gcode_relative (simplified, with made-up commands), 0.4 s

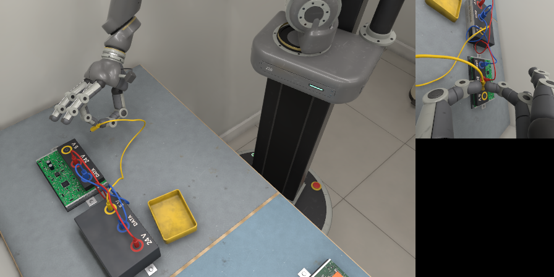R 470 -372 979, 78 23 -59, 63 -35 69, 4, tips 0 -18 159, 30 100 174, 0 9 161, -30 100 174. Camera 848 218 1701, -54 -34 -77, -54 84 1

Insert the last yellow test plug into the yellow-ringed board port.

G91 G1 X6.6 Y-30.2 Z-4.2 A16.7 B5.1 C-22.4 S0.0
M100 (thumb) 0.0 2.1 -0.9
M100 (index) 0.0 -1.8 0.4
M100 (middle) 0.0 -2.0 -2.0
M100 (ring) 0.0 -1.7 0.4
